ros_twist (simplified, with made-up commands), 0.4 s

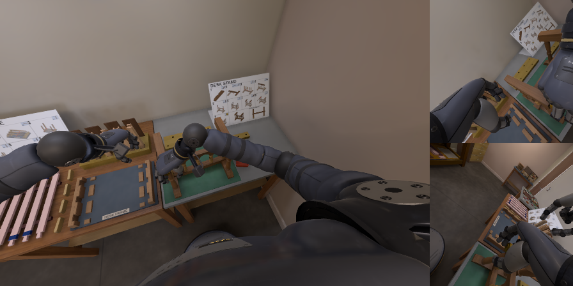R 386 59 258, 1 4 -100, -2 100 4, 29, tips 15 25 125, 24 69 125, 6 69 125, -10 41 65, -22 39 59. L 474 167 349, 2 -1 -100, -94 35 -2, 38, tips 15 -20 124, 24 -73 125, 7 -73 125, -10 -40 66, -21 -39 59. Base. Head -18 55. Camera 119 -22 809, 55 -17 -82, -30 -95 0

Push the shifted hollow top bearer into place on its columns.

right_twist: {linear: {x: -0.016, y: -0.002, z: 0.013}, angular: {x: 0.00, y: 0.00, z: 0.00}}
right_gripper: {position: 0.029}
right_thumb: {thumb_x: 0.000, thumb_y: 0.000, thumb_z: 0.000}
right_index: {index_x: 0.000, index_y: 0.000, index_z: 0.000}
right_middle: {middle_x: 0.000, middle_y: 0.000, middle_z: 0.000}
right_ring: {ring_x: 0.000, ring_y: 0.000, ring_z: 0.000}
right_little: {little_x: 0.000, little_y: 0.000, little_z: 0.000}
left_twist: {linear: {x: 0.000, y: 0.046, z: -0.001}, angular: {x: 0.00, y: 0.00, z: 0.00}}
left_gripper: {position: 0.038}
left_thumb: {thumb_x: 0.000, thumb_y: 0.000, thumb_z: 0.000}
left_index: {index_x: 0.000, index_y: 0.000, index_z: 0.000}
left_middle: {middle_x: 0.000, middle_y: 0.000, middle_z: 0.000}
left_ring: {ring_x: 0.000, ring_y: 0.000, ring_z: 0.000}
left_little: {little_x: 0.000, little_y: 0.000, little_z: 0.000}
cmd_vel: {linear: {x: 0.000, y: 0.000}, angular: {z: 0.000}}
head: {pan: 0.00, tilt: 0.00}
